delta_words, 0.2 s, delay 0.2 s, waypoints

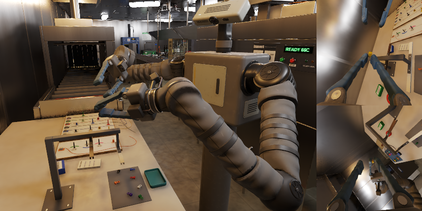R -190 152 716, -16 35 -92, 47 85 24, 39. L -167 189 594, -89 24 38, 36 88 30, 9. Camera 501, 0 29 96, 100 1 0

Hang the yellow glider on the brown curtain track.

R left 9 up 3 away 18 tipleft 1 L right 5 down 25 near 10 tipaway 7 ccw 6 tipleft 15 close 1
